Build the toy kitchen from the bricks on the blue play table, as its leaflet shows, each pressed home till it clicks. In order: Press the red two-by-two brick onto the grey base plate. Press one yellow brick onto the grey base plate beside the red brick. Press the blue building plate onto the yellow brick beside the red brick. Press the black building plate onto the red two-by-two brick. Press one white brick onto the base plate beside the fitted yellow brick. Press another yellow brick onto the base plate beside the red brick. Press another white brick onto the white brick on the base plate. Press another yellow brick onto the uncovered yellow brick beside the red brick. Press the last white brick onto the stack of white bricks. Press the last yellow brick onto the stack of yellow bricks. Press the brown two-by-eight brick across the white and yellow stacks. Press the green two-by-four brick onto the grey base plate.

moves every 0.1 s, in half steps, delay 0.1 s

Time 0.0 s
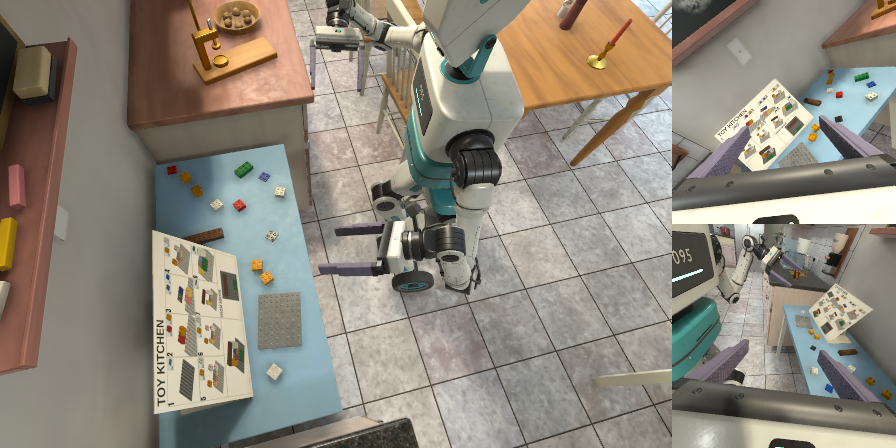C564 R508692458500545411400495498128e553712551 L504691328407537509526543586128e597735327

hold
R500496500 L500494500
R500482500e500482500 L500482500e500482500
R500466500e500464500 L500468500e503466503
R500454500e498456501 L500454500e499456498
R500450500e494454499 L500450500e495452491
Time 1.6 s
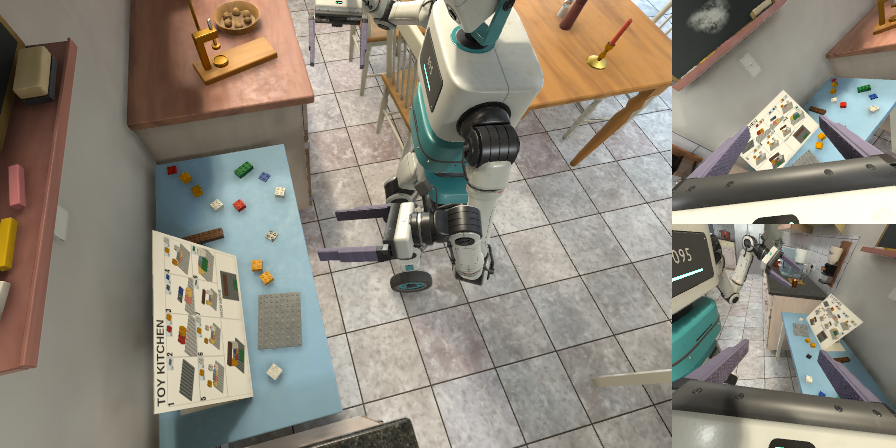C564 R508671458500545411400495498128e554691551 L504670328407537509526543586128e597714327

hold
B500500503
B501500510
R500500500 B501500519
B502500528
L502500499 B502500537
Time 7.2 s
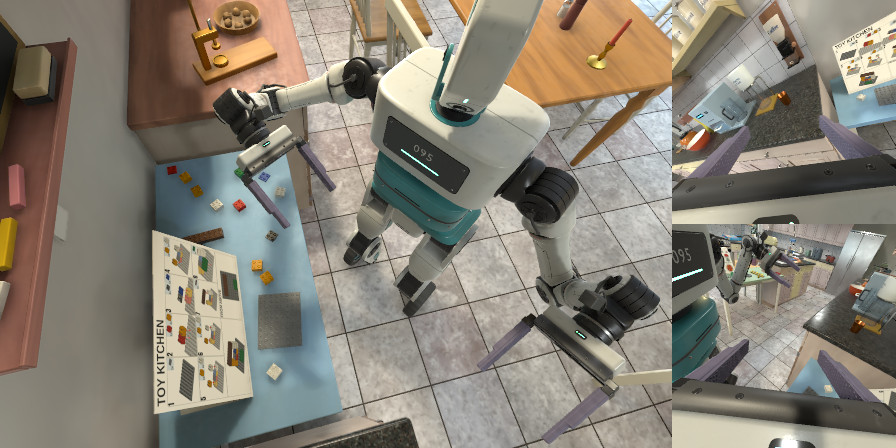C564 R494671344563545436430495428128e461692443 L583670249428537441457543579128e650714313

R447546540505530503460
R438554547505534503460e558520582
R435556550508536504460e567532564
R432558550508536504500e570536552
R433558551508536504500
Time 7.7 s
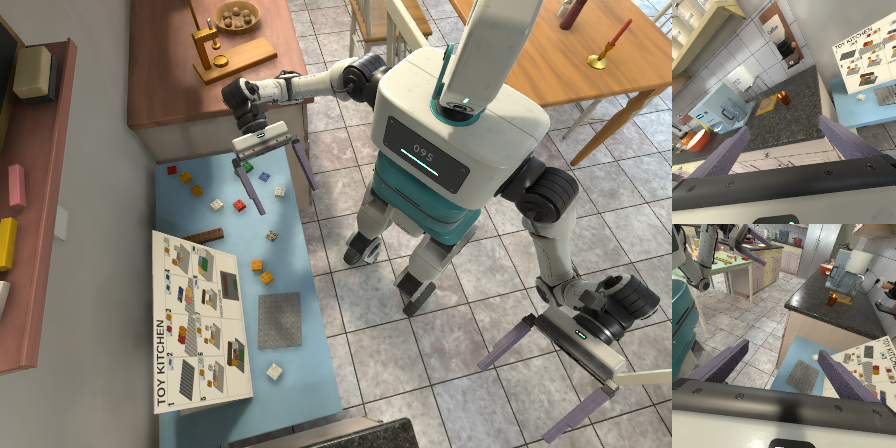C564 R479684355541549423413496451128e474696462 L583670249428537441457543579128e649714313

R433558551508538501460
R433558551508538501472
R432558552508536501500
R430558554508536501500
R431560555509538498500
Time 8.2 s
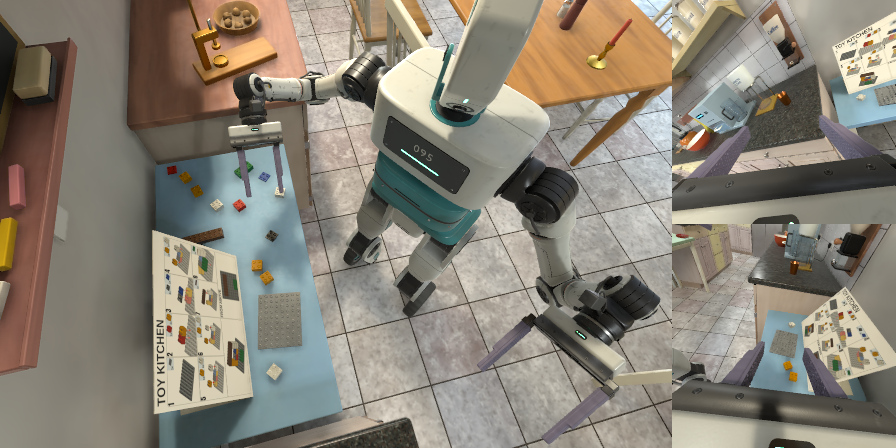C564 R461699370512555417401497484061e494705471 L583670249428537441457543579128e650714313

R433560554509538498500
R435562553507538499500
R439566552507538499500
R444568548509536498500
R448570544507536497500
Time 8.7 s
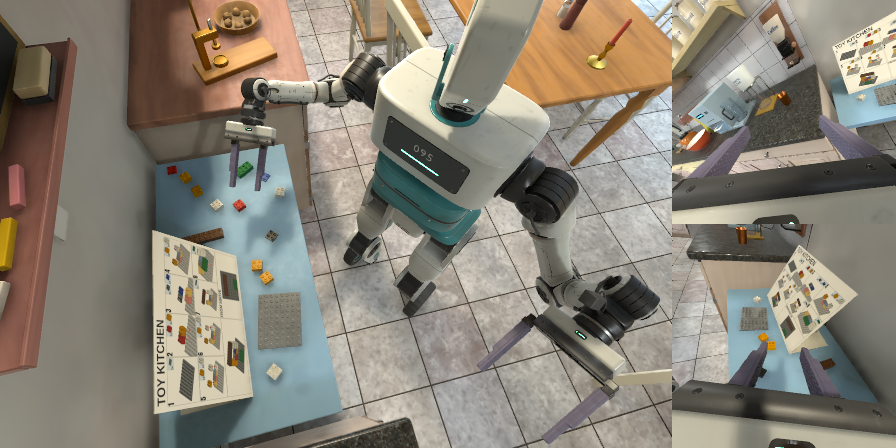C564 R443716385484561422402498519060e510709474 L583670249428537441457543579128e650714313

R454574539507538497500
R461574534506538498500
R467576529506538498500
R472580525506538495500e542528463
R476582522506538495500e542530453
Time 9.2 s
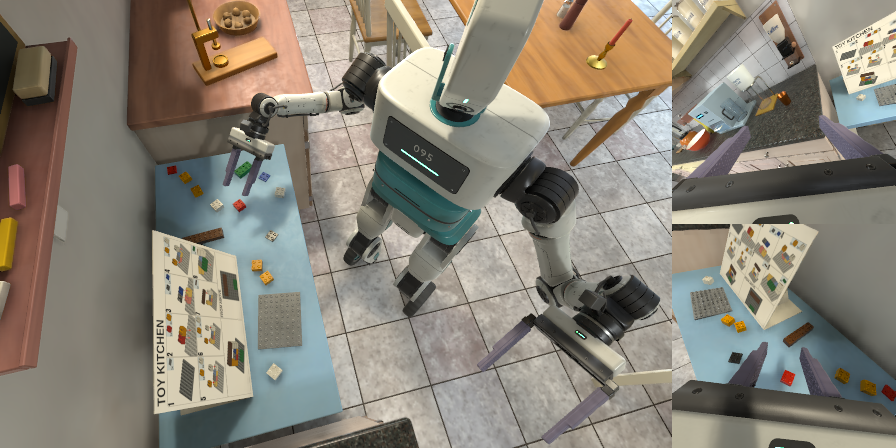C564 R432734395463565434413499549060e522714470 L583670249428537441457543579128e650714313

R481582518506536495500e541528452
R490570513505530496500e535524454
R495554507503522497500
R498534504502512499500
R498518501
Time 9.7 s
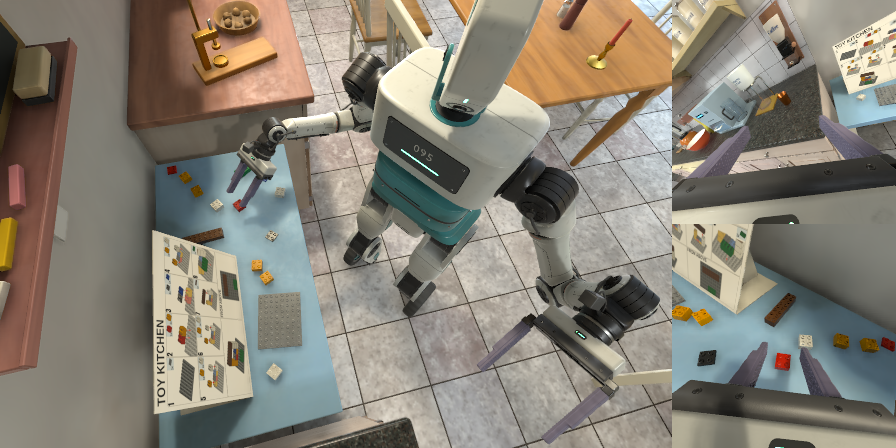C564 R427755399448570451432500573060e532721458 L583670249428537441457543579128e650714313

R500508500
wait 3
R500500500
hold
hold
R499508498500498500500
R496516498500496500500
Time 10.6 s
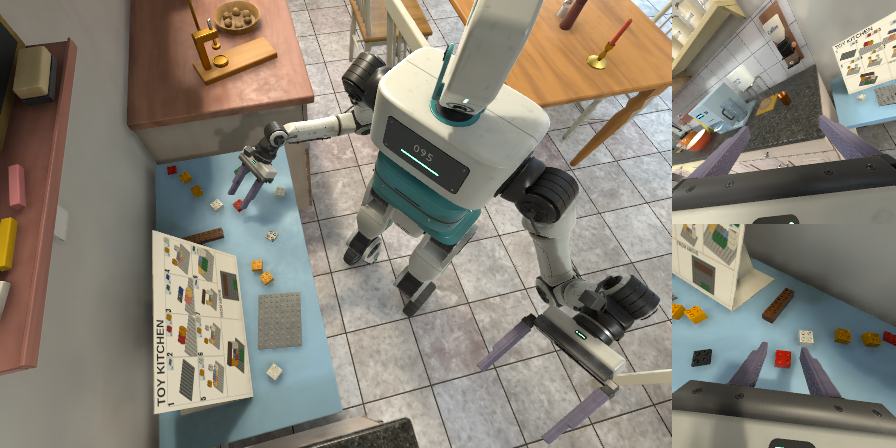C564 R427759400446570454435500576060e533721457 L583670249428537441457543579128e650714313

R495526497500496500500
R495532497500496500500
R496526498
R500518500500498500500
hold
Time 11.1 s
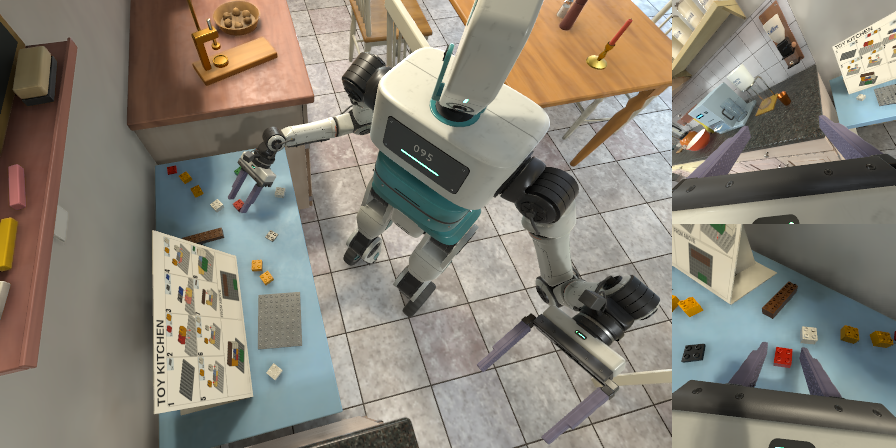C564 R425765399448570452432500574060e531721457 L583670249428537441457543579128e650714313

hold
R500500500
hold
R500500500502500499460
R500500500500500500460
R500500500500500500460
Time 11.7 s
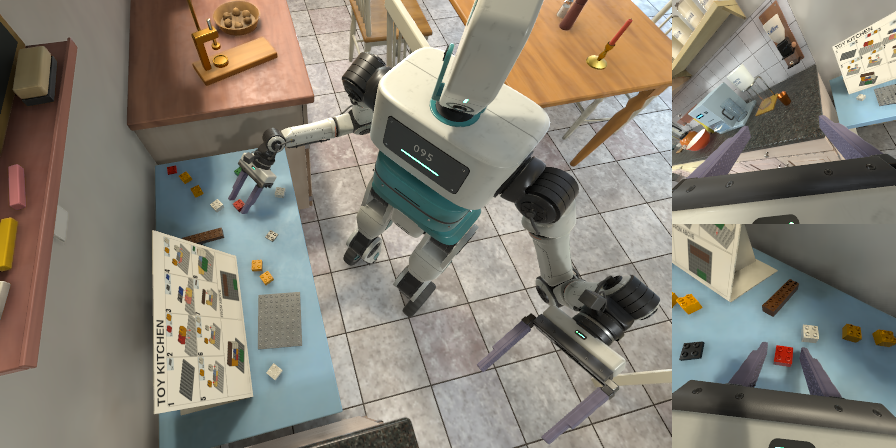C564 R426767399448571452432500573060e531721457 L583670249428537441457543579128e650714313

hold
R500498500500500500460
R499498498500500500490
R500500500500500500490
R500500500500500500490
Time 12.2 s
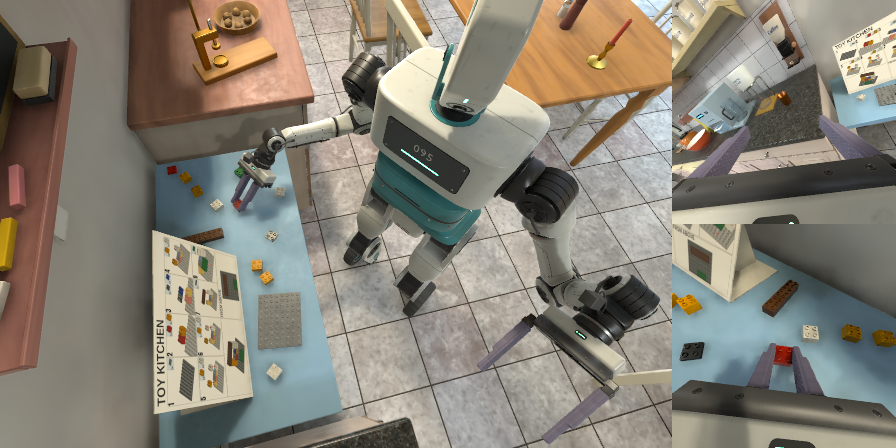C564 R425767399448571452432500573030e531721457 L583670249428537441457543579128e650714313

hold
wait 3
R502486499500498500500
R502470496500494500500
R508450478500484500500
R516436453500472500500
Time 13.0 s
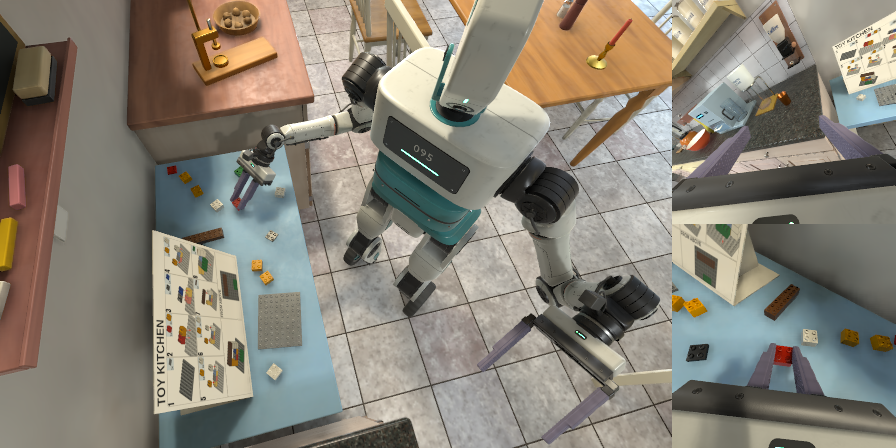C564 R426762398450571450429500571030e530721459 L583670249428537441457543579128e650714313

R527444425500468500500
R533460404500470500500
R537478396500476500500
R537490393499478498500e468518457
R536498392499478498500
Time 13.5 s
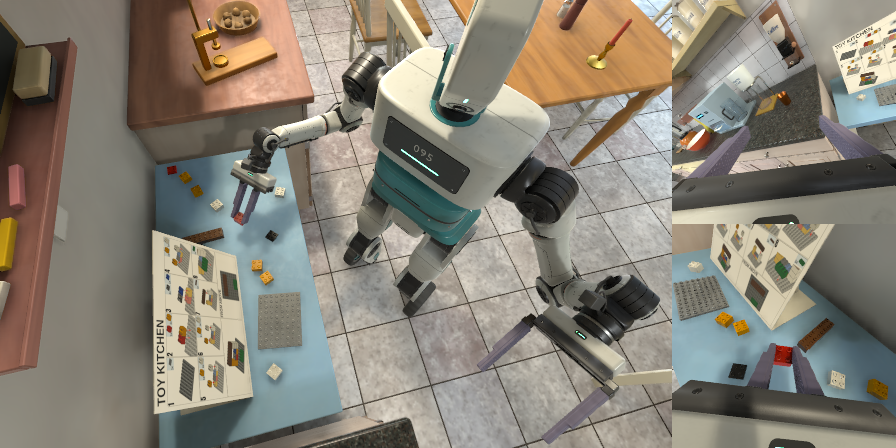C564 R434751375464571439414499550030e518721459 L583670249428537441457543579128e650714313

R536502392500478500500
R537504393500478500500
R537506393499478498500
R537506393500478500500e473512434
R537504393498478501500e475510430
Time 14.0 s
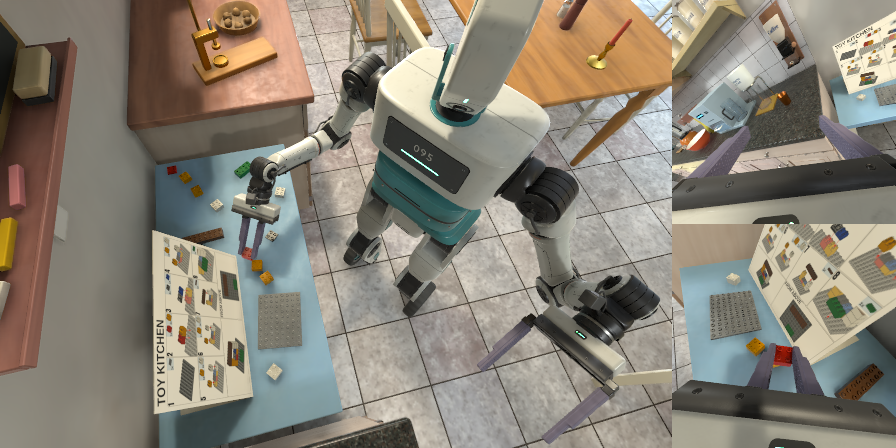C564 R444752345478571433405500531030e509725444 L583670249428537441457543579128e650714313

R537504393498480501500e476504429
R536506394500482500500e480500427
R536508394499482498500e481498423
R537512396499482498500e483494424
R535518400500478500500e480490427
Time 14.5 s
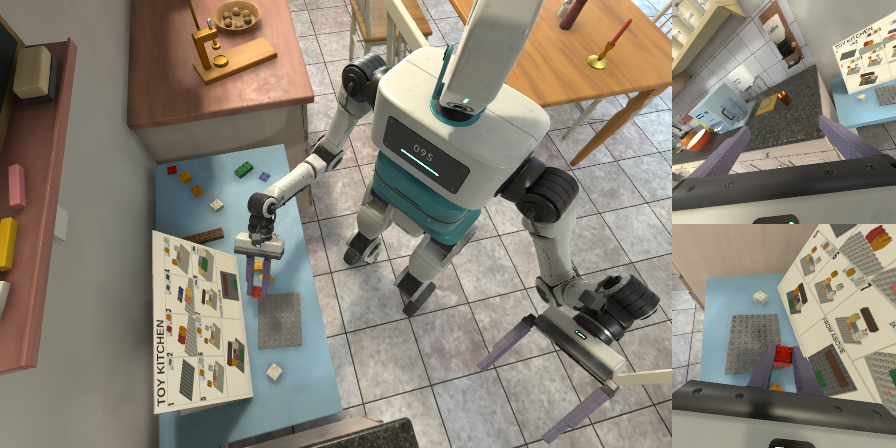C564 R453753318490571430401500515030e502726424 L583670249428537441457543579128e650714314

R534524408500474500500e478484431
R525532436498476501500
R514536466498480501500
R506530488499488498500
R502518499
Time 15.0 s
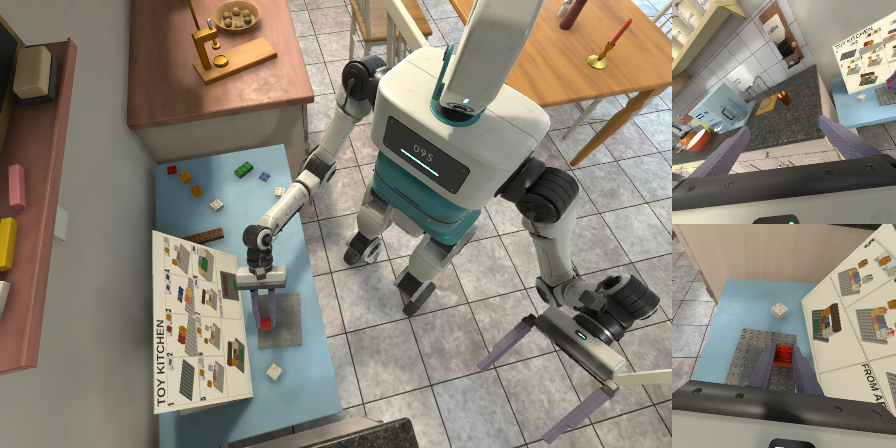C564 R460762297505571430400500492030e497722408 L583670249428537441457543579128e650714313

R500508503500500500500
R500504503
hold
hold
R500500500
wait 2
R502500499
R503500497
